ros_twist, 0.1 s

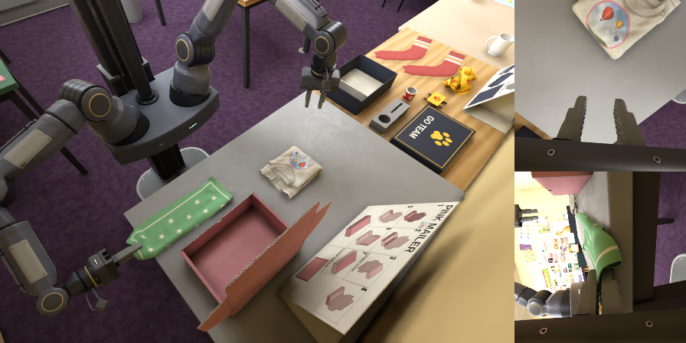R 443 -340 20, 0 98 -22, 0 -22 -98, 3. L 508 343 212, 0 1 -100, -77 -64 0, 31. Base. Camera 867 -265 832, -39 39 -83, 68 73 2

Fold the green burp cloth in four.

right_twist: {linear: {x: -0.006, y: 0.014, z: 0.065}, angular: {x: -0.44, y: 0.00, z: 0.00}}
right_gripper: {position: 0.000}
left_twist: {linear: {x: 0.000, y: 0.000, z: 0.000}, angular: {x: 0.00, y: 0.00, z: 0.00}}
left_gripper: {position: 0.031}
cmd_vel: {linear: {x: 0.000, y: 0.000}, angular: {z: 0.00}}
